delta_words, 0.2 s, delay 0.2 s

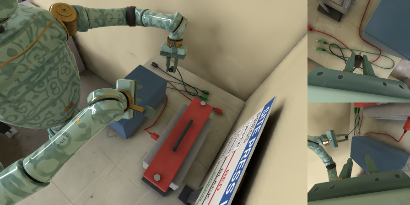R -38 483 349, 30 67 68, -5 72 -69, 38. L 106 602 584, -1 96 -27, -94 8 33, 22. Base. Camera 742, 3 84 54, 100 -3 0

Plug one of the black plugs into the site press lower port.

R right 23 up 2 away 29 tipaway 5 ccw 1 tipright 2 L right 31 up 25 near 38 tipnear 2 ccw 28 tipleft 11 close 22 B500500500
